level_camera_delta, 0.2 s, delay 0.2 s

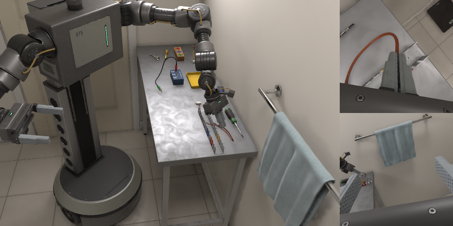R -308 551 627, 100 7 -2, -2 1 -100, 110. L 255 832 977, 38 86 -33, -66 0 -75, 1. Camera 1742, 2 62 78, 100 -3 0

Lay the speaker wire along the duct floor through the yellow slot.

R500500500500500500500 L495511494501498500501
